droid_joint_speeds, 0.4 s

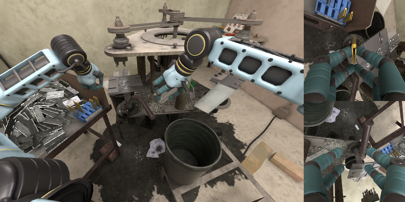R joints 111 -3 -90 66 114 -70 -71, 472 179 298, 9 44 -89, -78 58 21, 39, tips 19 -28 131, 19 28 131, -19 28 131, -19 -28 131. L joints 113 100 -89 124 -110 96 38, 413 490 280, 43 35 -83, 82 22 52, 0, tips 19 8 130, 19 -9 131, -19 -5 130, -19 5 130. Torso joints 518. Base. Head 29 40. Camera 127 43 572, 67 36 -65, 48 -88 0

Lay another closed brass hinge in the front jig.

[0.00, 0.00, 0.00, 0.00, 0.00, 0.00, 0.00, 0.64, 0.000, 0.000, 0.000, 0.000, 0.000, 0.000, 0.000, 0.000, 0.000, 0.000, 0.000, 0.000, -0.53, -0.77, -0.39, 0.12, -1.47, 0.09, 1.74, 1.00, 0.000, 0.000, 0.000, 0.000, 0.000, 0.000, 0.000, 0.000, 0.000, 0.000, 0.000, 0.000, 0.000, 0.000, 0.000, 0.000, 0.00, 0.00]
